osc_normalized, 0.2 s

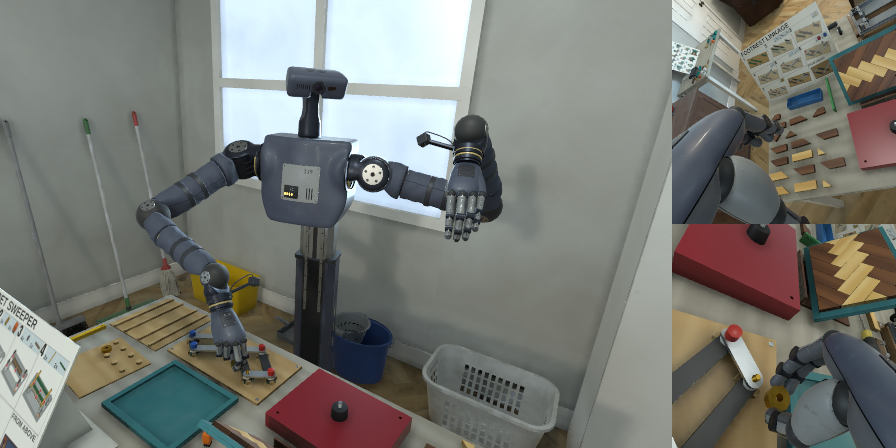R 496 -21 63, 0 0 -100, 65 76 0, 19, tips 15 29 124, 24 63 125, 6 64 125, -10 42 56, -22 42 51. L 408 454 470, 0 0 -100, -100 0 0, 96, tips 15 12 123, 21 -106 124, 4 -106 125, -13 -107 122, -28 -104 102. Base. Camera 1260 415 718, -92 -24 -30, -27 96 6

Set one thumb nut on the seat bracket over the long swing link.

[-0.032, 0.128, -0.026, 0.001, 0.001, 0.084, 0.91, 0.000, 0.000, 0.000, 0.000, 0.000, 0.000, 0.000, 0.000, 0.000, 0.000, 0.000, 0.000, 0.000, 0.000, 0.000, 0.000, 0.000, 0.000, 0.000, 0.000, 0.000, -1.00, 0.000, 0.000, 0.000, 0.000, 0.000, 0.000, 0.000, 0.000, 0.000, 0.000, 0.000, 0.000, 0.000, 0.000, 0.000, 0.000, 0.000, 0.000]
